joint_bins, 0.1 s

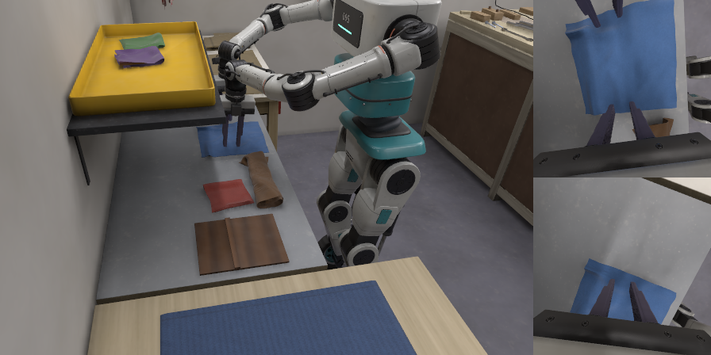R joints 64 51 -82 98 -114 78 -55, 481 -278 45, 10 -4 -99, -97 -24 -9, 35. L joints 67 -6 -86 63 62 -82 -21, 482 -88 41, 10 -2 -99, -99 2 -10, 34. Torso joints 403. Base. Camera 657 1172 756, -19 -80 -56, -97 22 1

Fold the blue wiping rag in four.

129 130 125 128 132 125 138 69 128 125 128 124 130 126 126 68 128 128 128 128
